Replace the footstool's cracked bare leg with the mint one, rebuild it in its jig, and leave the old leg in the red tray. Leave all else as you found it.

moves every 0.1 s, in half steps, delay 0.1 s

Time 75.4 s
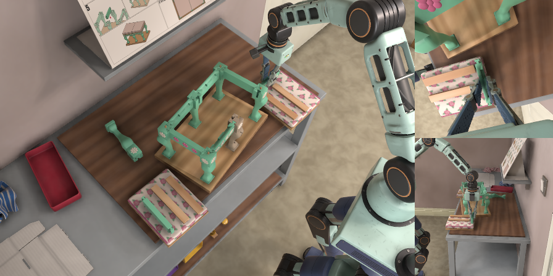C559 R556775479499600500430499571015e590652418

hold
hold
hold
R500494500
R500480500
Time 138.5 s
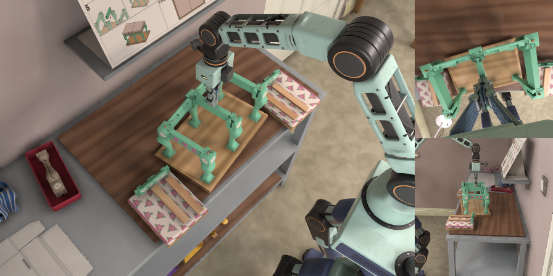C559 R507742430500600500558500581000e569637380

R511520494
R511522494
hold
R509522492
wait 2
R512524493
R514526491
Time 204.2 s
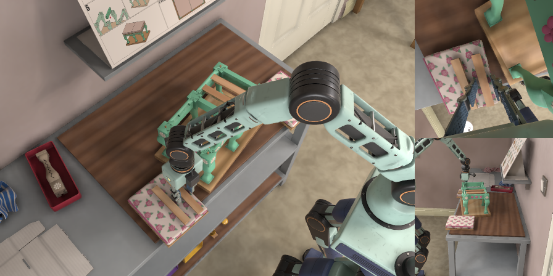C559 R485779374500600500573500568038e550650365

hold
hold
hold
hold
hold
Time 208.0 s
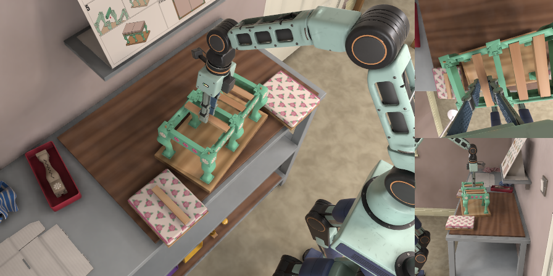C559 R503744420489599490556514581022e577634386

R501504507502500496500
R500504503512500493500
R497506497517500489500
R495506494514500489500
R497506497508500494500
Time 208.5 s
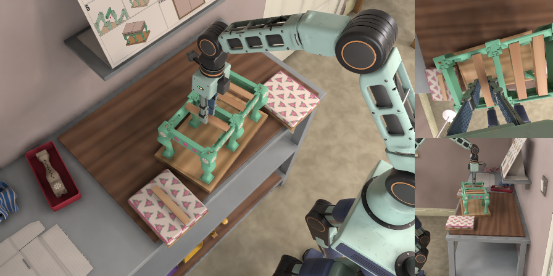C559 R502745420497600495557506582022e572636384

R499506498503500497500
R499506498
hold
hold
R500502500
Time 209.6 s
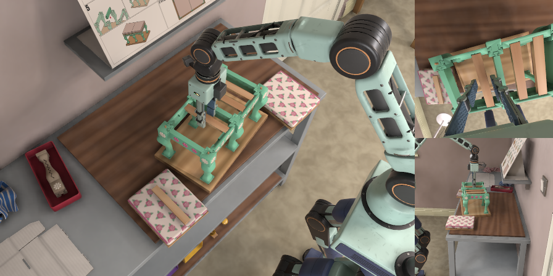C559 R502747420500600499557501582038e570637382

R498482501
R497464497
R492458483500502500500
R482462465500504500500
R467478437500508500500
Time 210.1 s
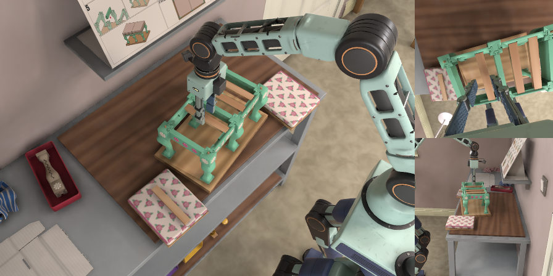C559 R501739418500600499558501581038e572635381

R455492410500510500500
R446500395500512500500
R442500387500514500500
R442502387500516500500
R446504389500514500500
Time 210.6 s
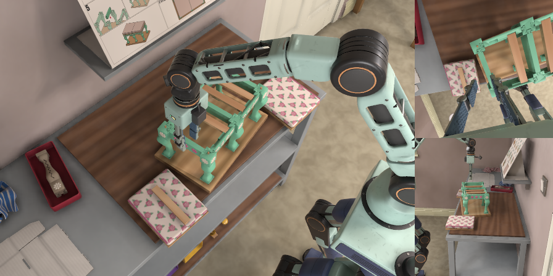C559 R487737392500600500567500574038e567635371

R449516399500512500500
R455532413500508500500
R467556434498504501500
R479576455498502501500
R488598476
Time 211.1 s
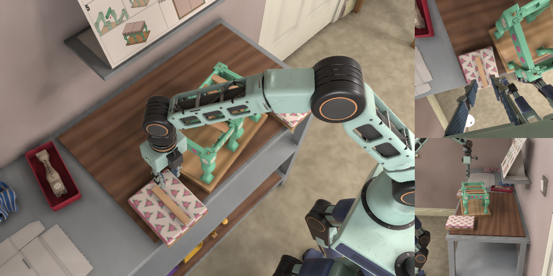C559 R476744370500600500573499569038e557641361

R494612489e464542509
R499602498
R501582502
R500550500
R502526499
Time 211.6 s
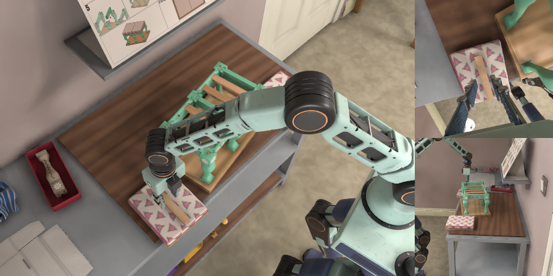C559 R474770366501600500573500569038e547652361

R500510500
R500504500
hold
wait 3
R504510499
R507520497
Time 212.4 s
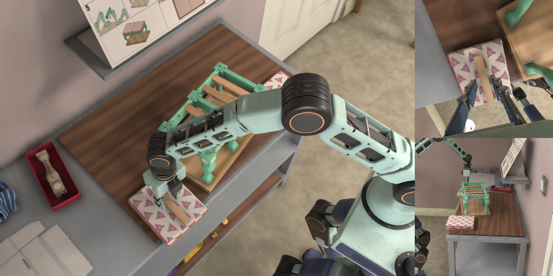C559 R474774366500600500573500569038e546654362

R507524497
R502520499
R501512502
hold
hold
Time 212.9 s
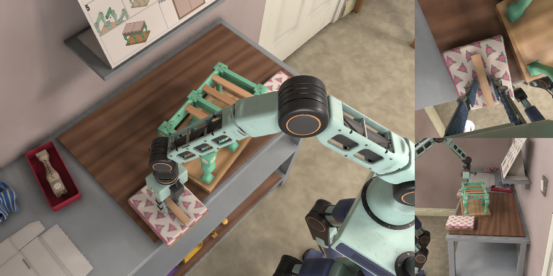C559 R475779366500600500573500569038e545655361

R500500500500500500462
hold
hold
hold
hold
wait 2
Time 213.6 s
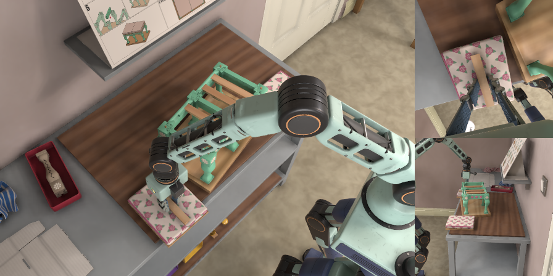C559 R475779366500600500573500569023e545655362

hold
hold
hold
R500484500
R500462500
R500434500500498500500
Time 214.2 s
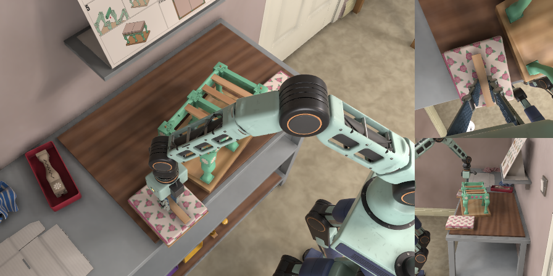C559 R475777366500600500573500569022e545655361

R499410498498496501500
R499388498498494504500
R501378502497492505500
R508390517497490505500
R513410538495490507500
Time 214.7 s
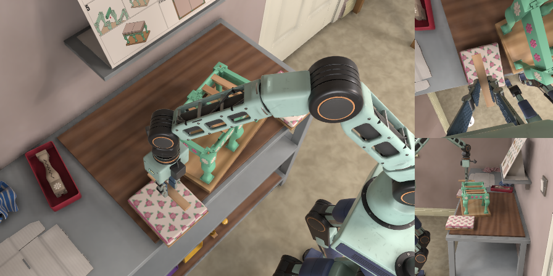C559 R476749366496600498569504572022e556642361

R525438562494490505500
R536462586495488507500
R544486606495490507500
R549496615498490507500
R549500615499492506500
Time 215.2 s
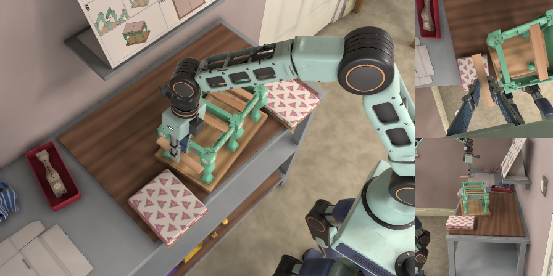C559 R485737388490599493561512579022e569633370

R546502607500494503500
R534506580498496501500
R523514554
R511516527
R503516507
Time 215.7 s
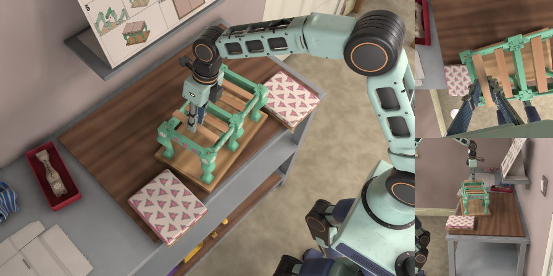C559 R495739410488599491557514581022e575633381

R500512500
hold
hold
hold
R500506500501498502500
R500512500
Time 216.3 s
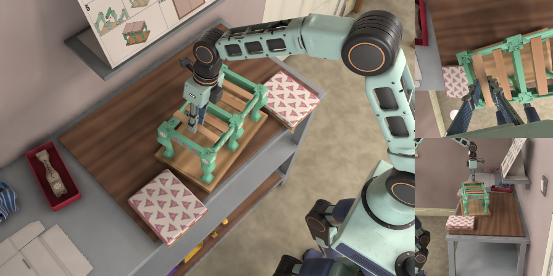C559 R495741410488599492557514581022e574634381

R500512500498498501500
R500508500
R502504499
R505504496
R503504497498500494500
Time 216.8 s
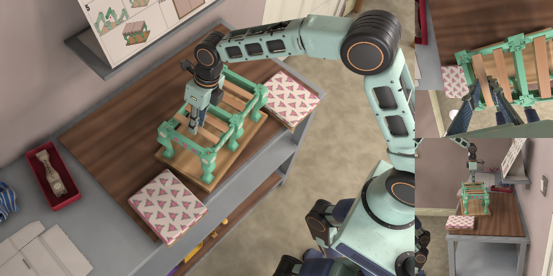C559 R495743410487599491556515582022e574634382

R501508502495500491500
R499508506497500493500
R501504507502500496500
R498502501512500493500
R497504497518500488500
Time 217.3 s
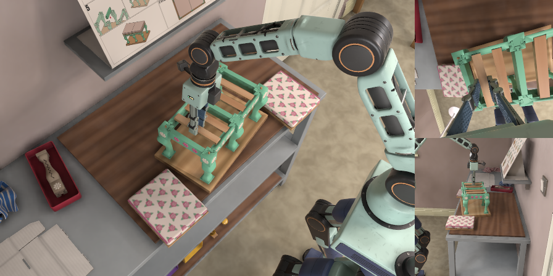C559 R495745411493599490556512582022e571637383

R495508494514500489500
R496508495508500494500
R499506498
R499504498
hold
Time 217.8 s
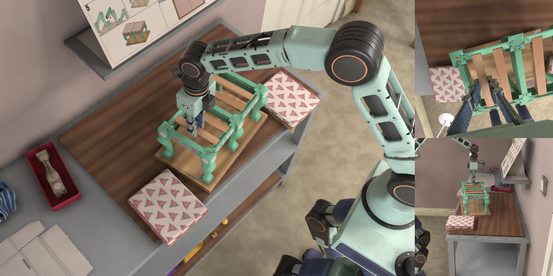C559 R494746410500600500557500582022e567638379

hold
R500502500500500500516
hold
hold
hold
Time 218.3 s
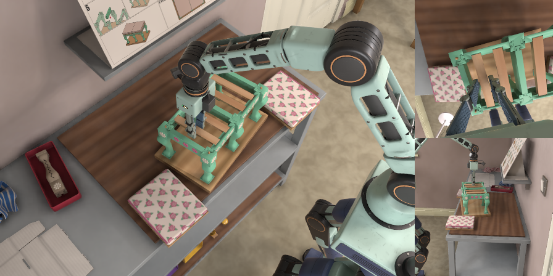C559 R494747410500600499557500582029e566638379

hold
hold
R500490500
R500472500
R495458494501500502515
R485456484501498504500
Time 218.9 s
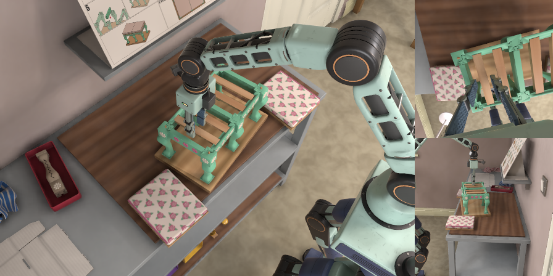C559 R494743410500600499557500582038e567637378

R469466468499504514500
R453480451497518528500
R448494442494532541500
R451500442491546549500
R455506444489554553500
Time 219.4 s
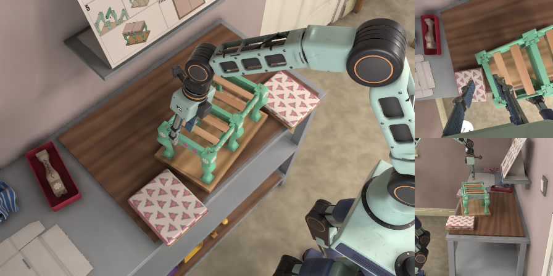C559 R483737398476597499568518572053e573631373

R457516440486560553500
R460528437485562551500
R467540440485562548500
R472550443487560547500
R480558450491556543500
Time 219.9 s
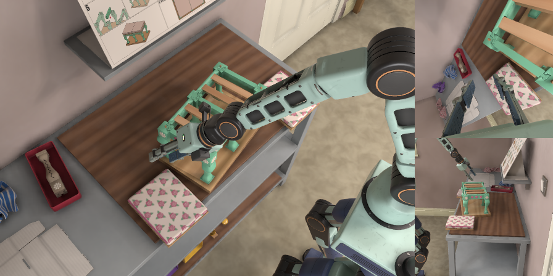C559 R472744382436576513577560524053e577626363

R485568456496552537500
R487576459501544533500
R491572464505530525500
R494556474504514512500
R496532485
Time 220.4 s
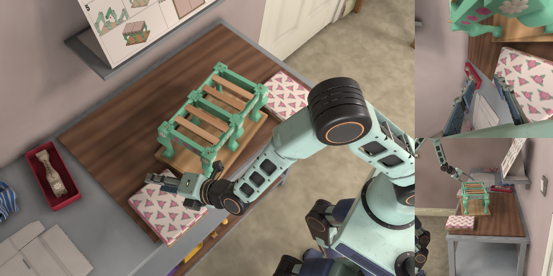C559 R468762370427556539559581496053e555641349

R498512494500500500500
hold
hold
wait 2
B496500500
B486500500
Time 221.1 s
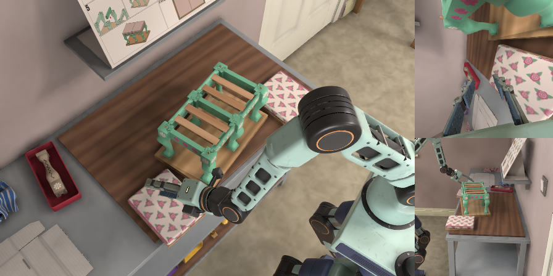C559 R468765369427555539559581496053e552645347

B471499500
B456499499
B447499499
B443498499
B443498500
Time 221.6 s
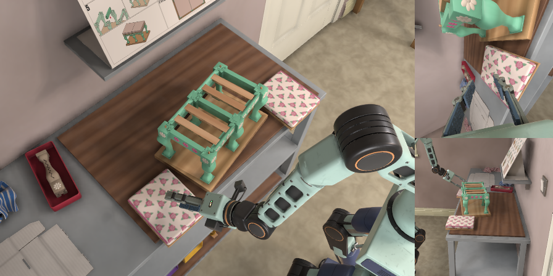C559 R485765358427555539559581495053e566645338

B448499500
B459499499
B473499499
B488500500
hold
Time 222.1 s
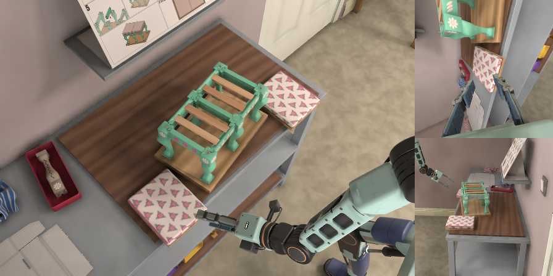C559 R504765345427555540559581495053e587645324

hold
hold
hold
hold
R495518494501504504500
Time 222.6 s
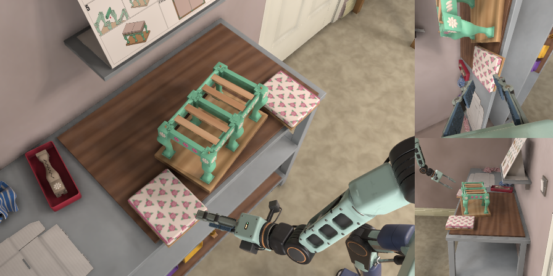C559 R503765346427555540559581495053e587645324

R490536488503510510500
R488552482509520524500
R489556480515530537500
R494556479518532547500
R495550481518530550500
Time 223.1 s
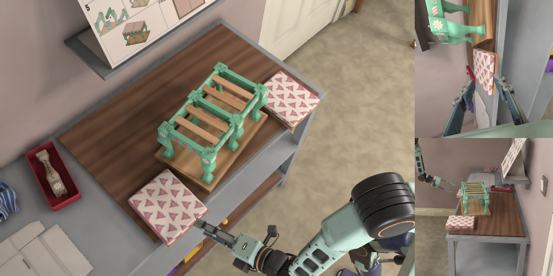C559 R501777342426537556540591493053e576662315

R495548484516526551500
R494542487515522550500
R492534496509514534500
R488522504504504515500
R485510510
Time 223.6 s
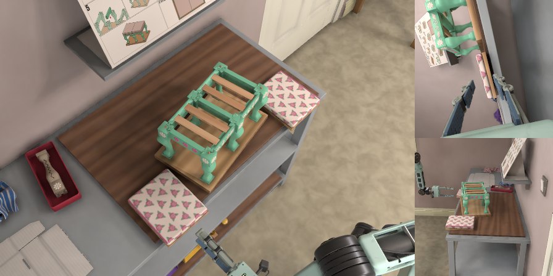C559 R498788339432500573500600500053e568702301

R488506510
R491502508
R495500504
hold
hold
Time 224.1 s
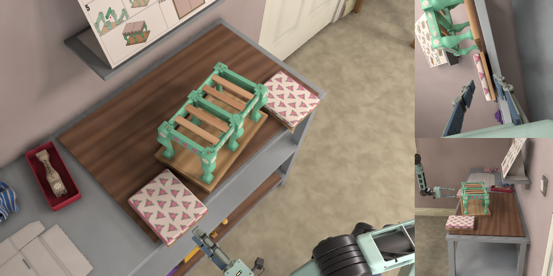C559 R496789341431500573500600500053e568705302

R486504509
R475506517
R473504524
R479502522
R487502516
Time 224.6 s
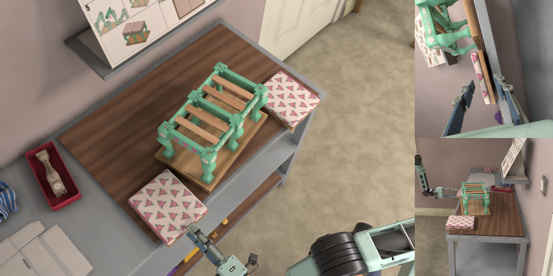C559 R491789345431500573500600500053e567707304

hold
hold
R500498497500500500460
R499500498500500500460
R500500500500500500460
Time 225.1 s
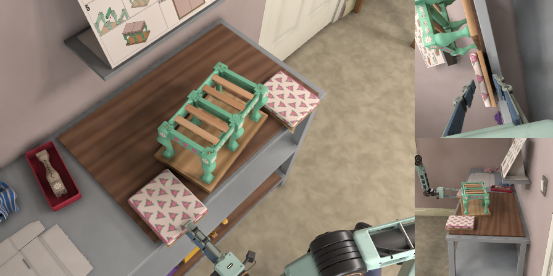C559 R490790346431500573500600500045e567707305

R500500500500500500461
hold
hold
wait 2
R500486500
R500468500
